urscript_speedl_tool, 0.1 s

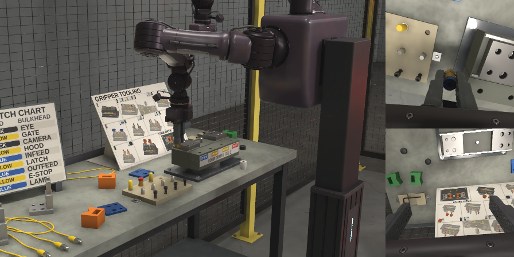R 40 257 2105, 0 100 0, -62 0 -79, 110. L -41 520 1820, 0 100 0, 48 0 87, 15. Base. Camera 657, 0 25 97, 100 -1 0

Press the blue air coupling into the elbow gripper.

speedl(in_tool([-0.002, -0.005, 0.001, 0.00, 0.00, 0.00]), a=5) # right
rq_move(0) # right
speedl(in_tool([-0.144, 0.159, -0.013, -0.02, -0.07, -0.28]), a=5) # left
rq_move(255) # left
set_base([0.000, 0.000, 0.00])
